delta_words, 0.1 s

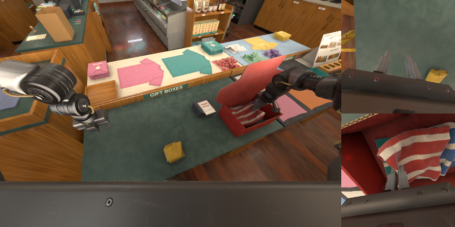R 568 603 467, 11 99 13, -93 15 -32, 5. L -318 477 257, -5 99 14, 94 0 34, 36. Base. Head 0 54. Camera 1499, 0 81 58, 100 0 0

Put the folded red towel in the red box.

R right 12 down 15 away 5 tipaway 0 close 2 L right 0 B500500500 E500500
